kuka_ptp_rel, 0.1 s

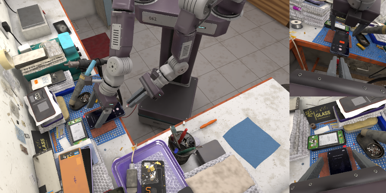R joints -7 67 76 120 -29 104, 612 -230 43, 38 -38 -84, -71 -70 0, 92. L joints -25 72 106 157 54 5, 502 -112 22, 56 -61 -56, -71 -70 5, 10. Torso joints 654. Camera 931 88 757, -54 -17 -82, -30 96 0

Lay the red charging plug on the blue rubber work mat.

R: PTP_REL {A1 -0.50, A2 -3.66, A3 4.16, A4 -2.29, A5 0.32, A6 1.91}
L: PTP_REL {A1 1.28, A2 -0.90, A3 -1.53, A4 -1.77, A5 -2.45, A6 1.13}
L: GRIP(0.0)
